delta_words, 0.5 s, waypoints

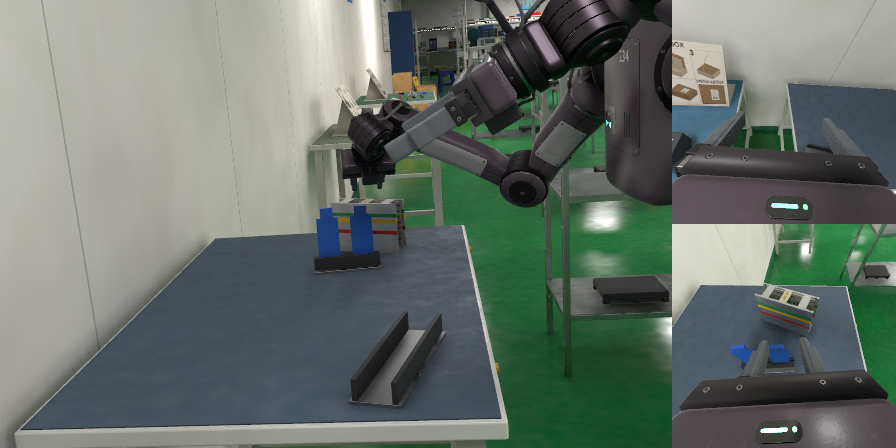R 42 304 1659, -4 62 79, 100 0 5, 44. L 68 103 820, -84 49 23, 23 -6 97, 110. Base. Camera 502, -2 23 97, 100 8 0

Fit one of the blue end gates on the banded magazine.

R right 3 up 1 tipaway 0 L right 3 up 2 tipaway 0 B528501491
